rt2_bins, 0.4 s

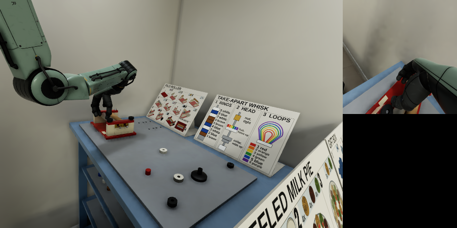R 452 271 114, -1 0 -100, -30 96 0, 48, tips 19 23 148, 31 89 150, 8 91 149, -13 48 80. Base. Camera 123 -541 370, 68 69 -25, 73 -68 13

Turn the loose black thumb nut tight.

0 142 97 128 128 127 131 173 128 131 128 128 123 128 128 124 128 128 128 128 128 128 128
